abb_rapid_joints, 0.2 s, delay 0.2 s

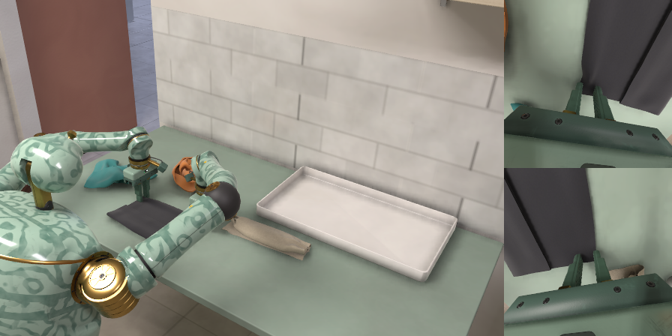R joints 134 19 -119 80 -91 89 115, 631 -117 16, -1 0 -100, 100 1 -1, 22. L joints 117 30 -91 84 -123 113 -73, 629 156 16, 0 1 -100, -100 0 0, 21. Torso joints 110. Base. Camera -374 -944 972, 72 48 -50, 56 -83 2
T_ROB_R: MoveAbsJ [134.3,19.4,-118.6,79.9,-90.6,89.4,114.8], vmax, fine, tool0;
T_ROB_R: g_MoveTo 21.6;
T_ROB_L: MoveAbsJ [117.1,29.6,-90.8,83.8,-123.3,113.5,-72.8], vmax, fine, tool0;
T_ROB_L: g_MoveTo 21.3;
Set_torso [110.1];
Set_base [0.0,0.0,0.0];

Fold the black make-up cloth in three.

T_ROB_R: MoveAbsJ [134.4,20.0,-118.6,81.5,-90.8,88.9,116.0], vmax, fine, tool0;
T_ROB_R: g_MoveTo 10.1;
T_ROB_L: MoveAbsJ [116.8,30.3,-90.6,85.3,-123.4,113.2,-72.0], vmax, fine, tool0;
T_ROB_L: g_MoveTo 10.0;
